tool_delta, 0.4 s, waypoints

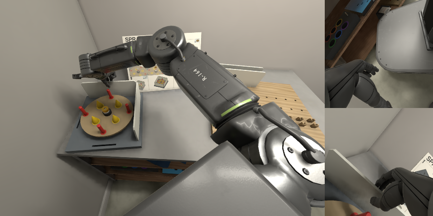R -267 434 498, 1 100 6, -8 -6 99, 16, tips 13 25 104, 20 53 105, 6 53 105, -9 34 51, -18 33 46. L -248 944 -164, -14 89 -44, -27 -46 -84, 81, tips 13 10 103, 18 -89 104, 3 -90 105, -11 -90 102, -24 -88 86. Base. Head -32 52. Camera 1376, 0 79 62, 100 0 0

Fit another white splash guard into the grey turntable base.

R488500471500500500499t500501500i500500500m500500500r500499504l501500503 L500500500500500500500 B500500500
